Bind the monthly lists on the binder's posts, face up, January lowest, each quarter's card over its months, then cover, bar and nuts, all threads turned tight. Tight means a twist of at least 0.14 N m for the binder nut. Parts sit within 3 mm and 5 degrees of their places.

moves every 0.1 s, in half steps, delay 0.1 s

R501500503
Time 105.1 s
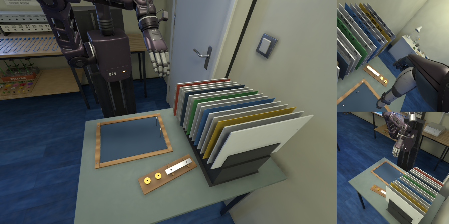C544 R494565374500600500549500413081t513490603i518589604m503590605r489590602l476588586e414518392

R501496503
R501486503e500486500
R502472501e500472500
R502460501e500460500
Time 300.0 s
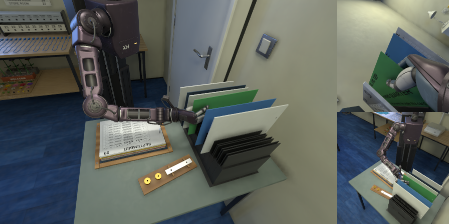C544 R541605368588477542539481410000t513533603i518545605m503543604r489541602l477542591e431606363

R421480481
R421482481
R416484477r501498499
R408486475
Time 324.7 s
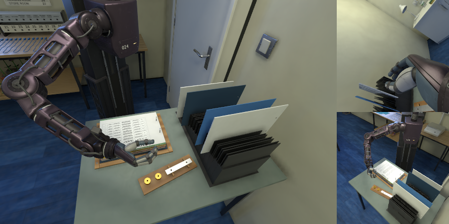C544 R494601318589482541544515411013t513527604i517552605m503552606r490553602l477554592e392578349

R603464538471506481500
R606476537473506482500
R609494536475506483500
R605508535476504485500
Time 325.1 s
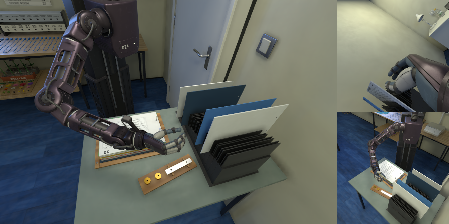C544 R516595326588478542541492409013t513527604i517552605m503552606r490553602l477554592e406592352

R570508524484502491500
hold
hold
R497498503
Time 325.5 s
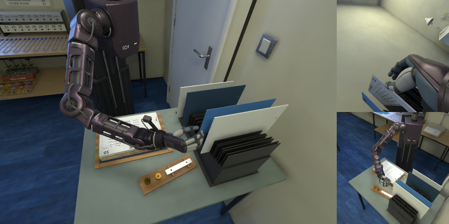C544 R528596329587477543539481410013t513527604i517552605m503552606r490553602l477554592e421599355

hold
R515500506
R536500513
R555498519
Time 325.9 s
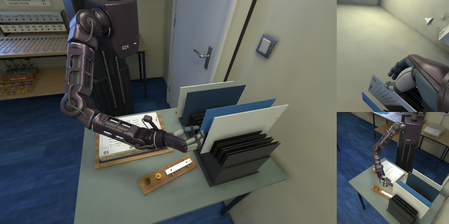C544 R529596330587477543539482410013t513527604i517552605m503552606r490553602l477554592e422599355

R562500523
R566498524
R568498525
R570498524
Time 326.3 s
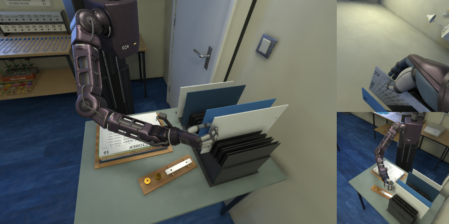C544 R542596334587477543539482410013t513527604i517552605m503552606r490553602l477554592e433601358

R573500523500502500500
R558500521
R529498513
hold
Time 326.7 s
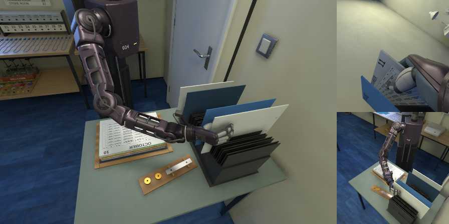C544 R555596338588477542539481410013t513527604i517552605m503552606r490553602l477554592e447600362

R497498501500500500500
hold
hold
hold
hold
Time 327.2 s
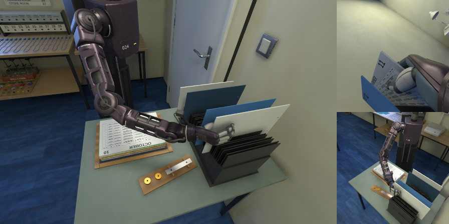C544 R555596338588477542539481410013t513527604i517552605m503552606r490553602l477554592e448600362

R497498503
hold
hold
hold
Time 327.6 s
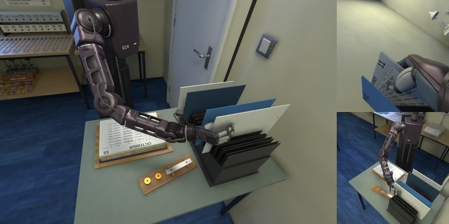C544 R555596338588477542539482410013t513527604i517552605m503552606r490553602l477554592e447600362

R500500504t500505500i500494500m500494500r500495500l500494500
R502500505
Rt500505500i500494500m500494500r500495500l500494500
R503498503t500505500i500493500m500494500r500495500l500494500
R503498503t500503499i500497499m500499499r500493500l500494500
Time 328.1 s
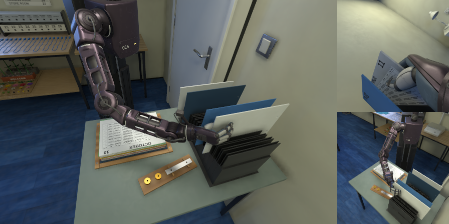C544 R555596338588477542539482410003t513531605i518547606m503546606r490547602l476548592e448600362

R505498504t501508496i500495497m500499498
R505498504t502513494i499492496m501498497
R498498504r500498499
R468494493t501512496r500498499
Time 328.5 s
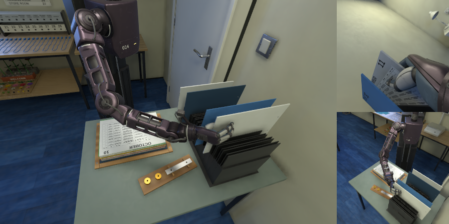C544 R556596338588477542539482410000t513533604i518546605m503545604r489542602l476543592e449600363

R435490483
R416486479m500498500
R414484478
R416484479
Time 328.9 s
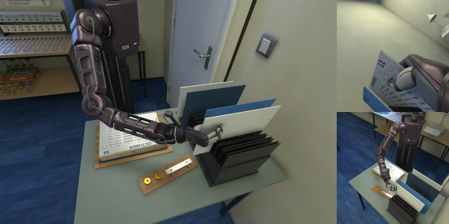C544 R543595334588477542538482409000t513533604i517546605m504545605r489542602l476543592e437601359

R416486479
R407490477
R400492474
R393494471
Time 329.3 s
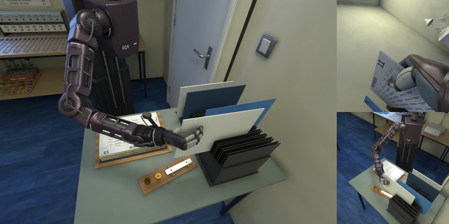C544 R525593329588477542539482410000t512533604i517546605m504545605r489542602l476543592e420599355

R388496471
R386498470r501497499
R386498470
R389498469
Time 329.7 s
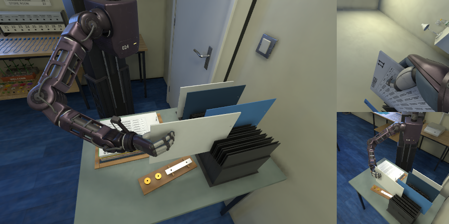C544 R502593322588477542538482410000t512533604i517546605m504545605r489542602l476543592e401590353

R390498472503500499500
R402504484509500500500
R415510500514500502500
R436518518524502506500
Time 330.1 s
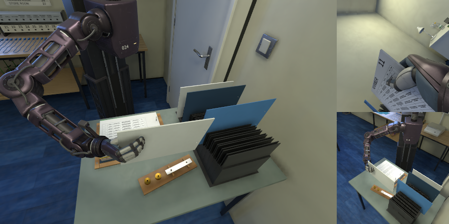C544 R481593317588477541538485409000t513533604i517546605m504544605r490540602l476543592e387578352

R451524533533504510500
R458528541539504510500
R461530544539504510500
R463530545539502510500
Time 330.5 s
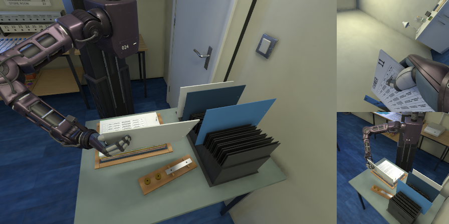C544 R470598323591474533536510407000t513533604i517546605m504544605r490540602l476543592e380566352

R463528545539502510500
R463528545539504510500
R463528545539504510500
R464530543541502511500
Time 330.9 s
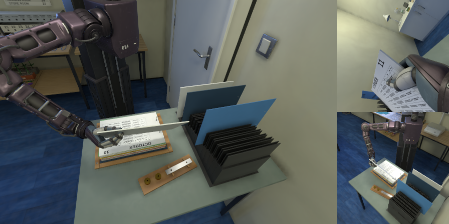C544 R462605332594474523532538413000t513533604i517546605m504544605r490541602l476543592e380555350

R466532542538502512500
R466536542538502512500
R469538541539504510500i500491497m500499500
R471538537541504511500
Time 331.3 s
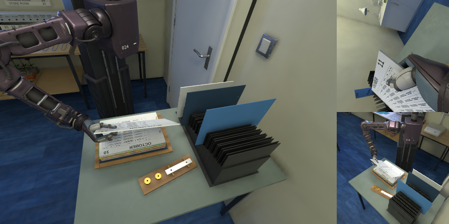C544 R455612340596477514526563426000t513533604i517546605m504545605r490541602l476543592e382549348

R469538537541502511500
R469538537539502510500
R471540537538504512500
R475544533538504512500
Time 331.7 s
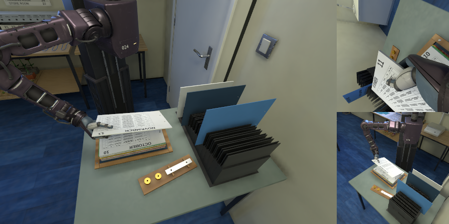C544 R448620347598482506518582446000t513533604i518546606m504545605r490541602l476543592e382548348

R479548528538502512500
R487556520537502510500
R493556510535502511500
R498538506523502508500
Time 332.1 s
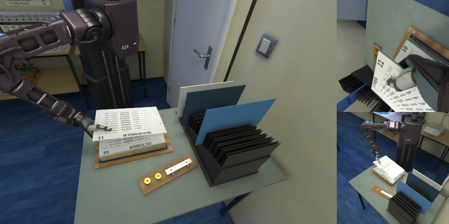C544 R444631352599490500510595470000t513533604i518546606m504545605r490542602l476543592e380551349

R501514503
hold
hold
hold
R502498501501500498500
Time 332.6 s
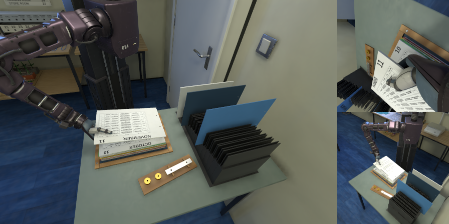C544 R444635352600493499507597476000t513533604i518546606m504545605r490542602l476543592e379554350

R502500501503500499500
R504508502507500499500t501511496i499491496r501496498
R506516502513498501500
R503512503511498500500
